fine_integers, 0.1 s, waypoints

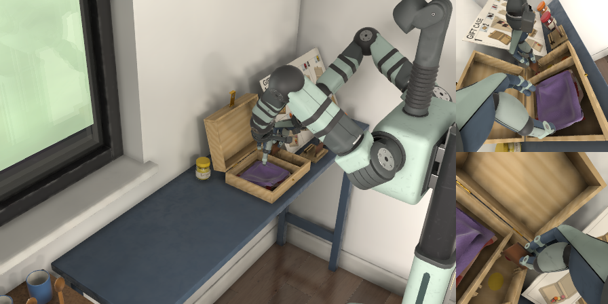R 532 -109 77, 12 10 -99, 99 -9 11, 0, tips 13 33 105, 20 45 106, 5 46 105, -9 36 47. L 476 61 132, -1 1 -100, -48 88 1, 62, tips 12 -2 104, 20 -76 105, 5 -77 105, -9 -34 55. Base. Camera -331 1379 1119, 50 -68 -54, -80 -60 2
53202,-10885,7658,23062,21110,2483,0,1265,3306,10496,2019,4452,10587,493,4575,10483,-883,3589,4714,47577,6099,13184,7747,-30359,-126,6194,1232,-208,10420,1959,-7620,10529,530,-7704,10499,-856,-3393,5536,0,0,0

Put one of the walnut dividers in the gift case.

53124,-10487,6831,22682,20866,1703,0,1534,4478,10069,1816,3653,10286,445,4076,10298,-880,3545,4748,47609,6124,13105,7687,-30401,-91,6174,1239,-260,10417,1964,-7538,10530,537,-7776,10498,-854,-3393,5547,-2,-14,-2
